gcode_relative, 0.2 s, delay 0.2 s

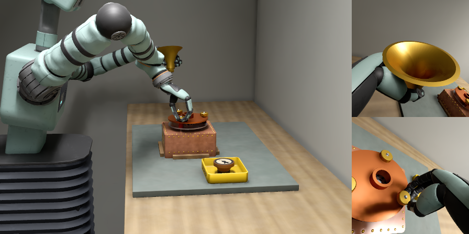R 491 -171 978, 0 1 -100, 86 -51 -1, 3, tips 3 37 100, 20 56 105, 5 49 104. L 498 302 1079, 0 -95 -31, -100 0 0, 27, tips 13 -19 104, 20 -58 105, 5 -60 105. Base. Camera 350 -1661 1363, 8 97 -25, 100 -9 -1

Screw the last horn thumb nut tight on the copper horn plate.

T1 G91 G1 X0.0 Y0.0 Z0.0 A0.0 B0.0 C-23.3 S7.2
T1 M100 (thumb) 0.2 -3.0 0.7
T1 M100 (index) 0.7 1.2 0.5
T1 M100 (middle) 0.0 1.3 1.0
T2 G91 G1 X-0.2 Y0.8 Z-0.2 A0.0 B0.0 C0.0 S12.3
